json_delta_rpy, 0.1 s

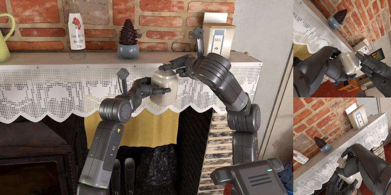R 370 -203 1724, 93 4 -36, 6 -100 3, 24, tips 15 20 124, 15 73 126, 7 44 72, -10 41 62, -22 39 56. L 375 -185 1655, -51 -86 -3, -86 51 1, 72, tips 15 -6 125, 21 -92 126, 4 -92 126, -13 -92 122, -27 -88 110. Camera -13 452 1968, 52 -74 -44, -81 -59 4

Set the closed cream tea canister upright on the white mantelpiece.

{"right": {"position": {"x": -7.3, "y": -0.9, "z": 2.1}, "grip": 0.43, "thumb": {"thumb_x": 0.0, "thumb_y": -5.4, "thumb_z": 0.0}, "index": {"index_x": 0.0, "index_y": 5.7, "index_z": 0.0}, "little": {"little_x": 0.1, "little_y": -0.1, "little_z": 1.0}}, "left": {"position": {"x": 0.5, "y": 0.0, "z": -0.1}, "grip": 0.60}}
